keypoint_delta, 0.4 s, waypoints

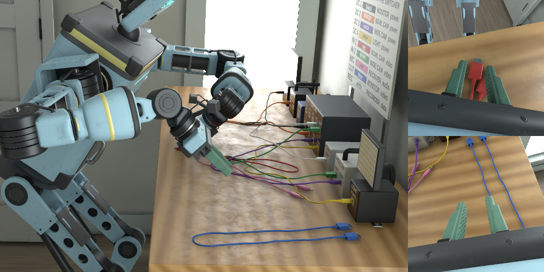R 71 526 1301, 71 71 3, 3 0 -100, 30. L -38 647 1801, -64 71 30, 42 0 91, 30. Base. Camera 679, 1 33 94, 100 -4 0

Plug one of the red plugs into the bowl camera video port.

R500500500 L499508506508500515493499482 B500500500
